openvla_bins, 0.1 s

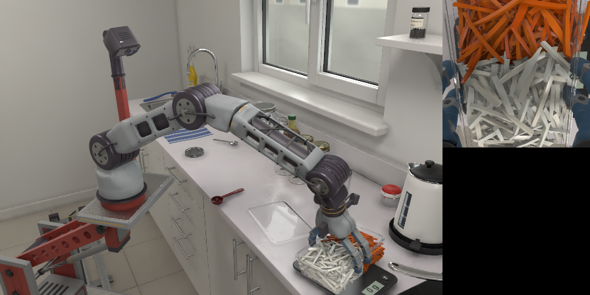R 305 267 1012, 27 81 53, 62 27 -73, 122, tips 19 -73 145, 18 65 146, -18 63 146, -18 -74 146. Base. Camera 1638, -5 -92 -39

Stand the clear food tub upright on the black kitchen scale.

128 130 129 127 128 128 217 128 128 128 128 128 128 128 128 128 128 128 128 128 128 128
